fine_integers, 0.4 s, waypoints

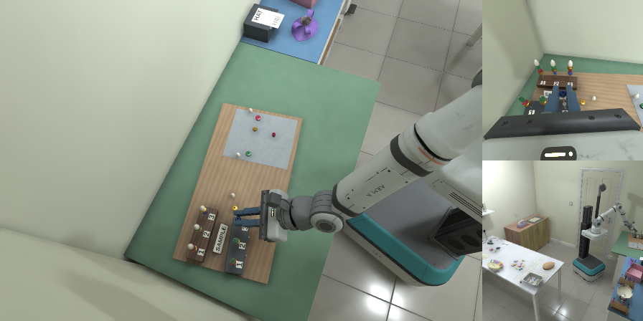R 424 621 133, 66 53 -53, 62 -79 -1, 14. Camera 275 721 900, 30 -26 -92, -73 -68 -5
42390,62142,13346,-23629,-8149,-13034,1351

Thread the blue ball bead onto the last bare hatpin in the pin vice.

42399,62134,12297,-23630,-8145,-13039,49
